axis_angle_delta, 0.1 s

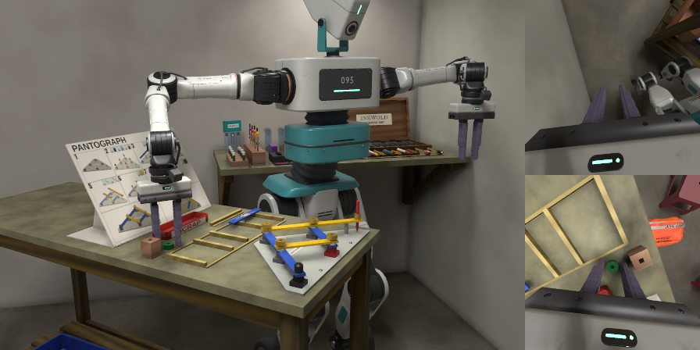R 232 -621 15, 0 0 -100, -5 -100 0, 39. L 351 328 168, 0 0 -100, -32 -95 0, 31. Base. Camera 1338 -897 435, -87 44 -22, 45 89 -2

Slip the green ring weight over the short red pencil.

right position: 0.0 0.0 0.0; rotation: -0.50 -0.87 -0.01 0.5; gripper: 0.0
base: 0.0 0.0 0.0
